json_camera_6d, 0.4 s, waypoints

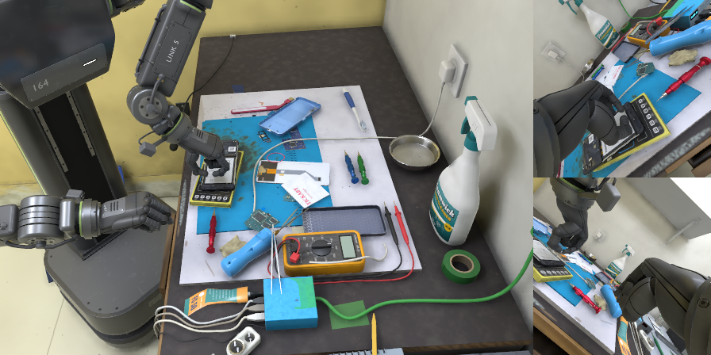R -176 79 819, 67 43 61, 72 -60 -36, 0, tips 18 37 68, 15 40 104, 5 36 62, -8 34 55, -19 33 50. L -116 -3 958, 6 72 69, -100 1 7, 1, tips 15 -29 90, 15 -49 91, 5 -36 62, -8 -33 55, -18 -32 50. Camera 707, -5 -72 -69
{"right": {"position": [-0.176, 0.079, 0.819], "rotation": [-0.211, -0.672, 0.710, 0.716, -0.600, -0.356], "gripper": 0.000, "thumb": [0.018, 0.037, 0.068], "index": [0.015, 0.040, 0.104], "middle": [0.005, 0.036, 0.062], "ring": [-0.008, 0.034, 0.055], "little": [-0.019, 0.033, 0.050]}, "left": {"position": [-0.116, -0.003, 0.958], "rotation": [-0.043, 0.696, -0.717, -0.997, 0.011, 0.071], "gripper": 0.001, "thumb": [0.015, -0.029, 0.090], "index": [0.015, -0.049, 0.091], "middle": [0.005, -0.036, 0.062], "ring": [-0.008, -0.033, 0.055], "little": [-0.018, -0.032, 0.050]}}

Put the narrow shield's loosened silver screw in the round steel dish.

{"right": {"position": [-0.176, 0.079, 0.819], "rotation": [-0.211, -0.672, 0.710, 0.716, -0.600, -0.356], "gripper": 0.000, "thumb": [0.018, 0.037, 0.068], "index": [0.015, 0.039, 0.104], "middle": [0.005, 0.036, 0.062], "ring": [-0.008, 0.034, 0.055], "little": [-0.019, 0.033, 0.050]}, "left": {"position": [-0.115, 0.009, 0.969], "rotation": [-0.044, 0.698, -0.715, -0.998, 0.005, 0.066], "gripper": 0.002, "thumb": [0.015, -0.029, 0.090], "index": [0.015, -0.050, 0.091], "middle": [0.005, -0.036, 0.062], "ring": [-0.009, -0.033, 0.055], "little": [-0.018, -0.032, 0.050]}}
